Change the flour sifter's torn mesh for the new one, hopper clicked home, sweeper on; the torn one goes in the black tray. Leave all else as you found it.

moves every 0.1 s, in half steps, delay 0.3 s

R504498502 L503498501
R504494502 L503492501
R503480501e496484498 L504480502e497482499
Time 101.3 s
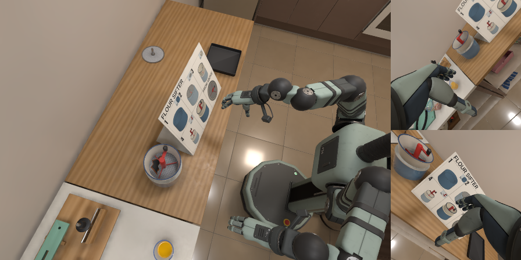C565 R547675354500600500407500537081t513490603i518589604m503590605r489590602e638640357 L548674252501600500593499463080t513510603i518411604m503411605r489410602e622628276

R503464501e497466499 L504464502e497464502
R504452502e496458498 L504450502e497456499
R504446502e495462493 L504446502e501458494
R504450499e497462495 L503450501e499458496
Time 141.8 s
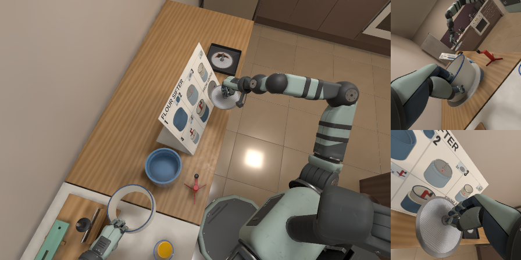C565 R543691382495600507430491571003t512531604i518546606m503547605r489540602e629639350 L452688250516593532458536417000t512467604i517457605m504458604r489456602e488634192

R475496393498480501500
R476496395498480501500t501512496i499493497m500495498
R476500395499478498500t502513495i499492496m500494497
R473502394499478498500t502514495
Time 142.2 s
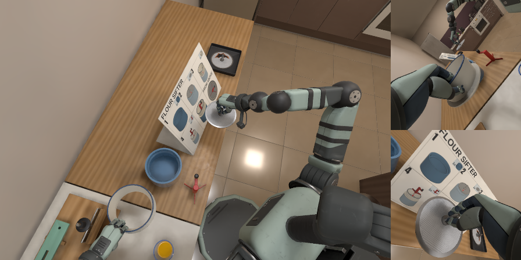C565 R536689359493600506420491559004t512530605i518546606m504547605r489540602e626635347 L452688250516593532458536417000t512467604i517457605m504458604r489456602e488635192

R469504395500480500500
R466506397500480500500i498492497e444480478
R460508399498478501500
R453510406498478501500
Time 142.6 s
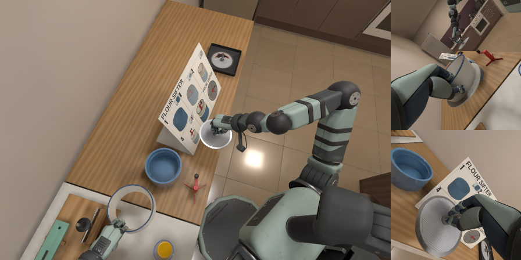C565 R530690336493600504412492546003t513531605i519546605m503547605r489540602e620629342 L453688250516593532458536417000t512467604i517457605m504458604r489456602e488635192

R444514415498480501500
R435516426500480500500t501509497i500493498m500495498
R425518445500482500500
R419518463498484501500e420524482
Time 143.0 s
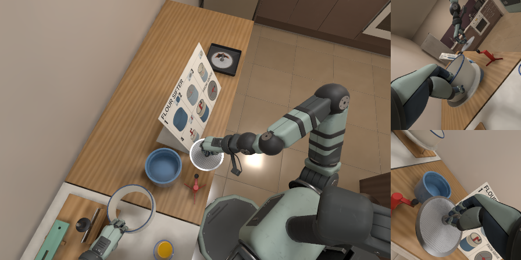C565 R519692314492600503405492532003t513531605i518547606m503547605r489540602e606625336 L452688250516593532458536417000t512467604i517457605m504458604r489456602e488634192

R412518485498488501500t501511497e424532489
R407516503498490501500t501512496i499492497
R408514517499492503500t502514495m501495497
R414514527501494502500
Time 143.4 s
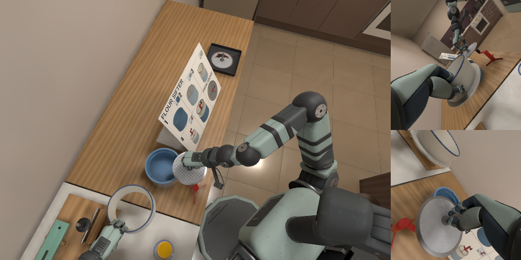C565 R502696303493600501402493519003t513531605i518546606m503547605r489540602e589627330 L452688250516593532458536417000t512467604i517457605m504458604r489456602e488634192

R433510526501496502500m501494497
R458504519i498491497
R482500512
hold
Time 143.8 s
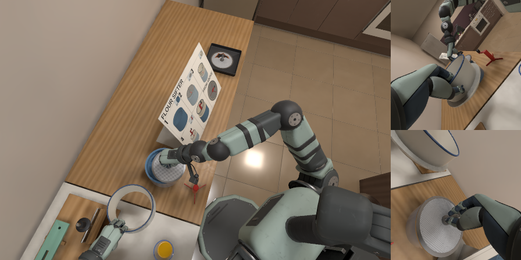C565 R482700308493600501401493514003t513531605i519546606m503547605r489540602e575634326 L452688250516593532458536417000t512467604i517457605m504458604r489456602e488634192

hold
hold
hold
hold
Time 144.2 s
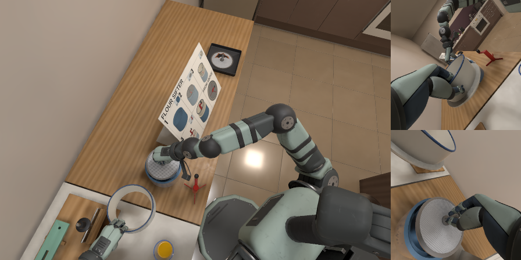C565 R478700310492600501401492514003t513531605i517547606m503547605r489540602e571636325 L453688250516593532458536417000t512467604i517457605m504458604r489456602e488634192

Rt501513495
hold
R506496501
Rt500509497i500493497m501496498
hold
R503500501
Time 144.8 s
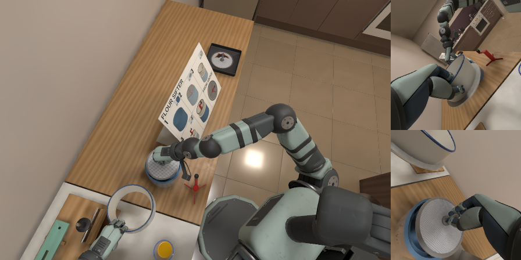C565 R478700310492600501401492514003t513531604i517546606m503547605r489540602e571636325 L452688250516593532458536417000t512467604i517457605m504458604r489456602e488634192

Ri499494498
R504506499497498502500
R506520501495500506500
R507528503495500506500
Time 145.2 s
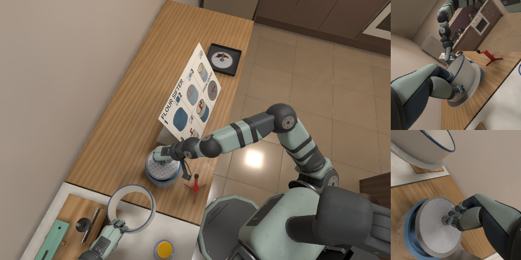C565 R478700310492600501401492514004t512530605i518546606m504547605r489540602e571636325 L452688250516593532458536417000t512467604i517457605m504458604r489456602e488634192

R506530501496500505500
R503526501497500502500
R503524498498500501500
R504522499
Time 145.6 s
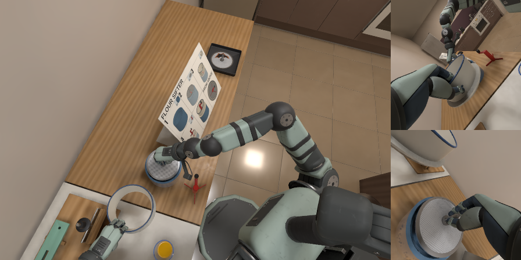C565 R478704310489599498401489514004t512530605i518546606m504547605r489540602e572639329 L452688250516593532458536417000t512467604i517457605m504458604r489456602e488634192

R504522499
R503516501
hold
hold
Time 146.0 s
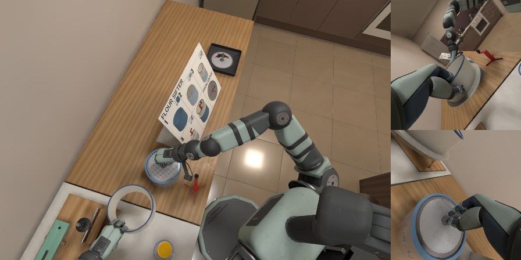C565 R478710310488599497402489514004t512530605i518546606m504547605r489540602e571641330 L452688250516593532458536417000t512467604i517457605m504458604r489456602e488634192

Rt501512496i499493497m500495498
Rt501510497
Rt501512496
Rt502513496i500492497
Rt502514495
hold
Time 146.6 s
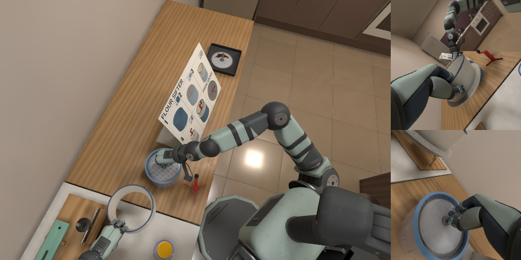C565 R478712310488599497402488514003t512531604i518546606m503547605r489540602e570642331 L453688250516593532458536417000t512467604i517457605m504458604r489456602e488634192

Rt501507498i499496499m500497499
R503502501t500499500i499500500m500499500
Ri499500500m500501500r500501500
Rt500499500i500501500
Rt500499500m500501500r500502500
R504500499i500501500m500501500r500502500
Rt500495499i499505499m500505499r500506500
Rt500492500i500512499m500510500r500509500
R503488501i500511499r500511500
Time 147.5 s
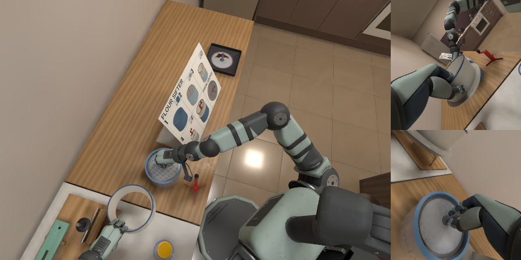C565 R478712310488599497402489514007t513528605i518548606m503548605r489541602e570643331 L452688250516593532458536417000t512467604i517457605m504458604r489456602e488634192

R503470501t500496500i500506500m500505500
R504450499i500501500r500508500e508486494
R506434498i500499500
R518432502502496499500r500504500 L507496510500502500500
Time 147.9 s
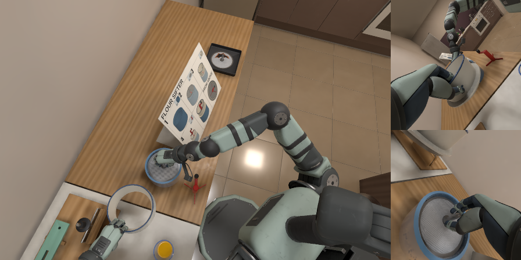C565 R478712310488599497402489514022t512522605i518557605m503557605r489550602e571642331 L452688250516593532458536417000t512467604i517457605m504458604r489456602e488634192

R542442505502490496500 L514496527500504500500
R567458510501486494500 L521496551500510500500
R587468513503482493500 L528494576500516500500
R598476515502480492500 L531492591497522499500
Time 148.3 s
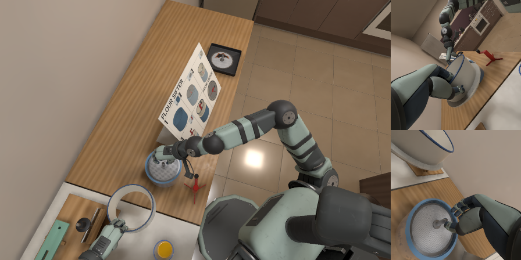C565 R479699310488599497401489513024t513521604i518558605m503558605r489557602e574637329 L453688251516593532457536417000t512467604i517457605m504458604r489456602e488634192

R601482513502480492500 L533492594497526499500
R598490512504480492500e574496534 L532492597500526500500
R593496511504480492500 L532496597499526498500
R576502508503484493500 L533502594499526498500
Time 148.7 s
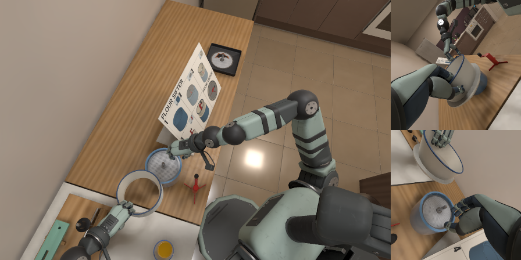C565 R496692313493600498400493500024t513521604i518558605m503558605r489558602e590631336 L458687265520594528448535422000t512467604i517457605m504458604r489456602e485634201

R551510506501490494500 L531508588500526500500t503467481m501510493r502507497
R529510504501494497500 L525512572500520500500
R513506501501496497500 L518516548500512500500
L513512525500508500500
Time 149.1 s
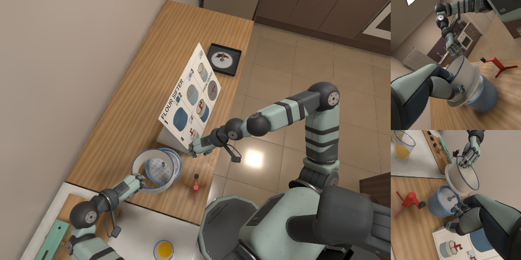C565 R516691315498600499401498486024t512521604i518558605m503558605r489558602e605631342 L464687286526594522434534433000t512467604i517457605m504458604r489456602e478640216

L507504507
hold
hold
hold
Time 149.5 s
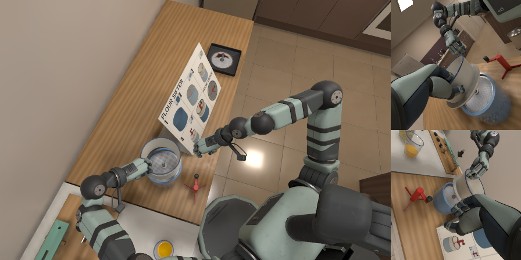C565 R519693316500600500401500483024t512521604i518558605m503558605r489558602e608631343 L468691298529594517426533441000t513467604i517457605m502458603r490457601e474646226

hold
L504498499
R504498499t500501500i500499500m500499500r500498500 L504500499
Rt500505500i500496500m500496500r500495500 L505514497
R500498500i500496500r500495500 L507530495
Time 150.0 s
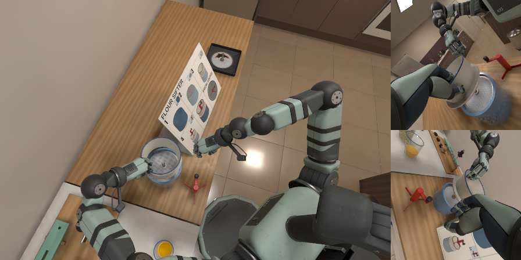C565 R519693316500600500401500483024t512521604i518558605m503558605r489558602e608631343 L468691298529594518426533441000t513467604i517457605m502458603r490458601e474646226

R482498505t500504500i500496500m500496500r500495500 L507538495497500499500
R459496511t500504500i500496500m500496500r500495500 L505540497
R433490519i500496500m500496500r500495500 L503536498
R412486524t500504500i500495500m500496500r500494500 L503528498
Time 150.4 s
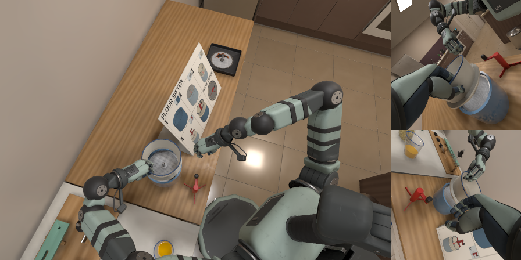C565 R518692316500600500401500483017t513525604i518554605m503554605r489554602e608631343 L468695297529594518426533441000t513467604i517457605m502458603r490458601e474646227

R405490524t500504500i500495500m500496500r500494500 L503522498
R410496525t500504500i500495500m500496500r500494500 L502520496
R435506518t500504500i500495500m500495500 L502516496
R460512513t500504500i500495500m500495500 L502512496
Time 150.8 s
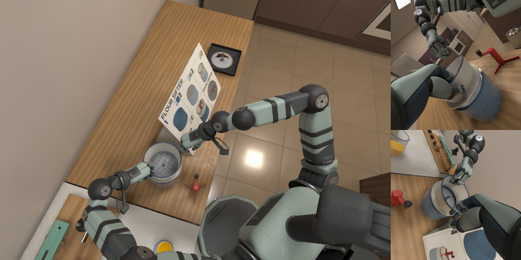C565 R502691321501600500401501483008t513529604i518550605m503550605r489547602e596631339 L468703297529594516426533441000t513467604i517457605m502458603r490458601e474647229

R485508506t500504500i500496500m500495500
R498502501m500499500
Rt501510497i499493498m501497499
Rt503522490i498485494m501494497
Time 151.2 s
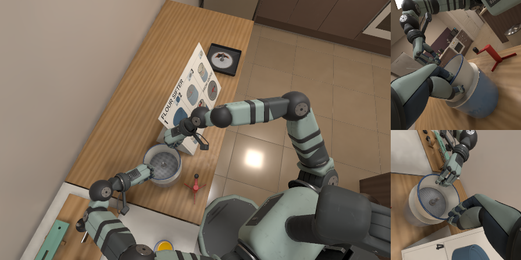C565 R489692324501600500401501483000t513533604i518544606m503544605r489543602e583634335 L468707297529594517426533441000t513467604i517457605m502458603r490458601e474648230

Rt503526486i498483492m501492496 Lm502510493r500504497
Rt502517493i498489495m500495498
Rt501504499i498497499m500498500
Rt501499500i500499500m499499500 Lt502467481m501509495r500503498
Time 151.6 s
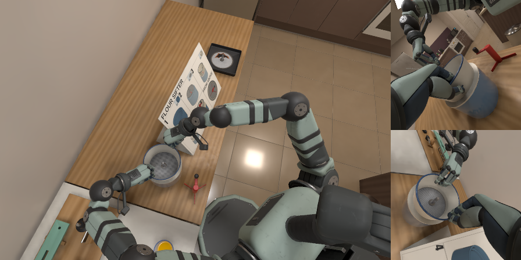C565 R489692324500600500401500483000t512538603i519541605m504541604r489542602e582635335 L468707297529594517426533441000t513467604i517457605m502458603r490458601e474648230

R504502499m500499500
R503514501t501500499i501498499
R503526501498500501500t501502499 L504500499m503511493
R503526501 L504504499
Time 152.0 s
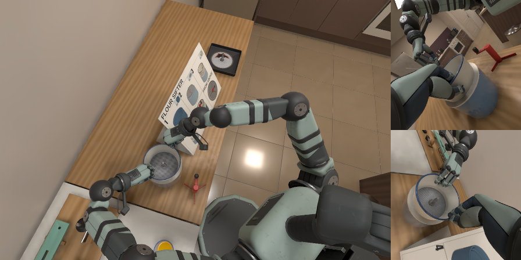C565 R489693324500600500401500483000t511537604i518543606m503542605r489542602e582635335 L468707297529594517426533441000t513467604i517457605m502458603r490457601e474648230

R503522501t500502499e492518510 L504508499
R502518499e491516508 L503512498
R503518498e492512506 L503516498m501510494r501503499
R504518499t501509497i500497499m500499500e495510503
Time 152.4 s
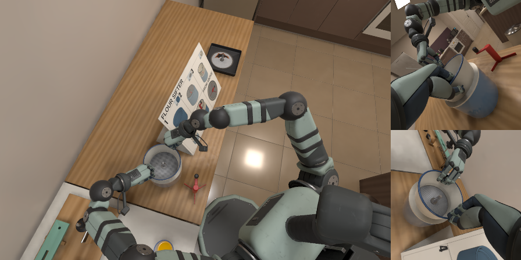C565 R489698325500600500401500483000t511536603i518541605m503541605r489542602e582637336 L468707297529594517426533441000t513467604i517457605m503458603r489457601e474648230

Rt503523489i499489494m500496498
Rt506534479i497481489m501492495 Lm500508496
Rt506531481i499482490m501493496r500497500
R503510501r500500499 Lm498507496
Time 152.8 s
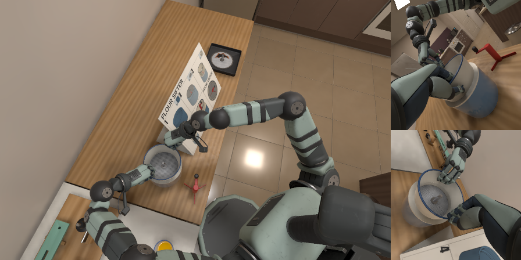C565 R488699325498600500401498483000t511536603i518540605m503539604r489542602e582638337 L468707297528594518426533441000t513466604i517457605m505458603r490457601e474649230

R503494501t505517491i500495497m501501499r500507501 L503510498m497506497
R503474498t503490502i501515502m500518503r499519502 L503506498m498507496
R506454491t502469503i501530502m500527502r500526501 L504504499m500510494
R513452484t502469503m500525501r501519499 L504500499
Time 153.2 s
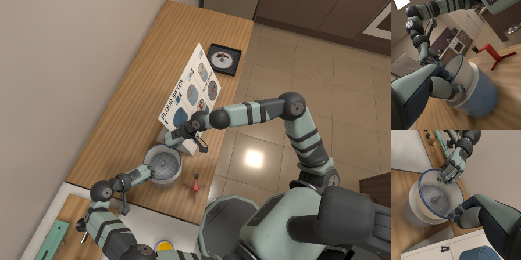C565 R489699324499600500401499483000t510540602i517539604m503540603r489541602e582638337 L468707297528594518426533441000t513466604i517456605m505457604r490457601e473649230

R529468461t501476501i500519499m501516499 L503496498m499509495
R543490439499498503500r500506499 L503494498m497506496
R553506422 Lm498508495
R556516415499498503500m500501500e519492506 L504494499m501511493
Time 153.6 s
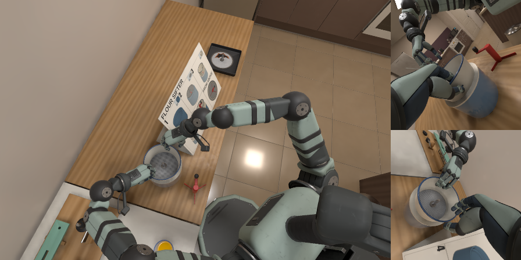C565 R490691322500600500401500483039t512515605i518566607m503566606r489566603e583635335 L468707297529594517426533441000t513466604i518456605m507457604r490457601e474649230

R556524413e511496505
R556534415501496502500
R551542426
R543548436498498501500
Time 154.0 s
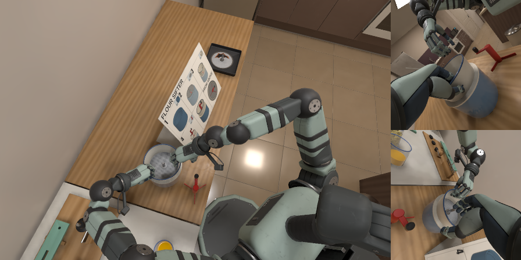C565 R501693305498600499402498482050t513508605i518571605m504570605r489570602e589631335 L468707297529594516426533441000t513466604i517456605m504458604r490456601e474649230

R529544458
R517534476
R510520490
hold
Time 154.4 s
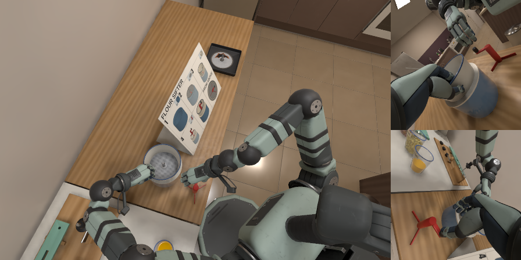C565 R510702289497600499402497480050t513508605i518571605m504570605r489571602e589630334 L468707297529594517426533441000t513466604i517456605m504458604r490457601e474649230

hold
hold
hold
R504518499t500504500i500496500m500497500r500497500 L504498499t500482492i499512494m500505497r500502499
R506540498501498502500t500505500i500495500m500495500r500495500 L504500499t501500500i500501500m500501500r500501500
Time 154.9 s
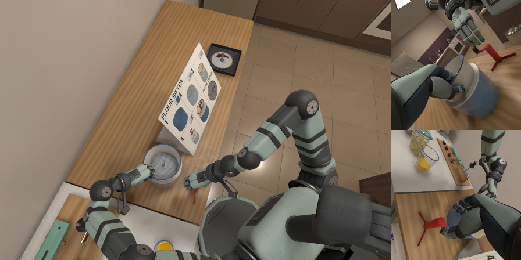C565 R511706288497600499402497480050t513508605i518571605m504570605r489571602e587631334 L468707297529594517426533441000t513466604i517456605m504458604r490457601e474648230

R506558498t500505500i500495500e471534515 Lt500501500i500499500m500499500r500499500
R503564501t500505500i500495500m500495500r500495500
R501554502t500504500i500495500m500495500r500495500 Lt500500499i500499499m500499499r500498500
R503534501t500504500i500495500m500495500r500495500 Li500499500m500499500r500498500
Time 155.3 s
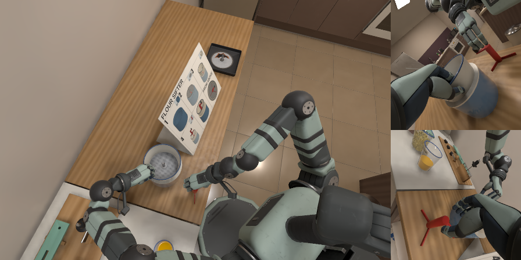C565 R512711287496600499402496479043t513511605i518567605m504567605r489567602e585633334 L468707297529594517426533441000t513468605i517455606m504457604r490456601e474649230

R504516499t500504500i500495500m500495500r500494500 Lt500504500i500495500m500494500r500495500
Rt500504500i500496500m500495500r500494500 L505494497t500508500i501490500m500490501r500491500
Rt500504500i500496500m500496500r500494500 L504478495t500511500i500489500m500487501r500488501
Rt500505500i500496500m500496500r500494500 L500460493t500510500i500489500m500488501r500490501
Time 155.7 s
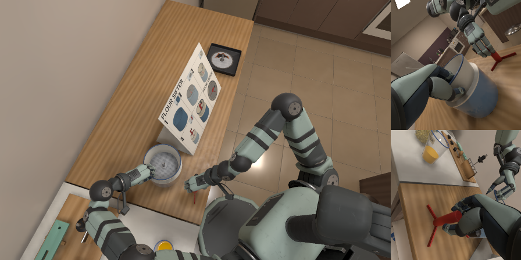C565 R512722288497600499402497479033t513516605i518561605m504561605r489561602e580639336 L468707297529594517426533441002t513469604i517453605m504455604r490454601e474649230

Rt500505500i500496500m500495500r500494500 L498440489m500493501r500493501
Rt500505500i500496500r500494500 L496428483501496502500r500496500
Rt500505500i500495500m500495500r500494500 L491438462501488502500
Rt499500500i500495500m500501500r500494500 L486454437503482501500
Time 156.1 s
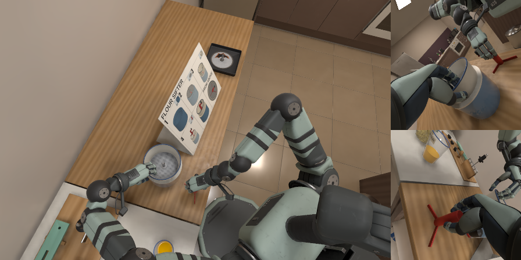C565 R512722288496600499402496479023t513521605i518556605m504556605r489554602e579639337 L467701296529594517426533441026t513480604i517441605m504441605r490442602e474648228

Rt500505498i500498499m500499499r500499500 L478468415503478501500
Rt501514496i500495498m500497498 L473478404503474501500
Rt502521493i499492497m500494498 L472484400503474501500
Rt501516496i499492498m500495499 L472488400503474501500
